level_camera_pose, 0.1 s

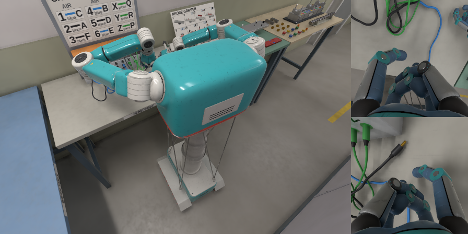R -111 710 1074, -65 74 17, 72 67 -19, 0, tips 0 18 95, 15 0 123, 0 -16 67, -15 0 123. L -145 581 842, -7 93 36, -18 -37 91, 0, tips 0 -18 95, 15 0 123, 0 16 67, -15 0 123. Base. Camera 1597, 1 78 62, 100 -1 0
R472677518435574517572567481000t500500500i500500500m500500500r500500500 L464645460493593536482463591000t500500500i500500500m500500500r500500500 B500500500

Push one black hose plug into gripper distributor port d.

R467679520432572515570570485000t500505489m500500509 Lt500494490m500501509
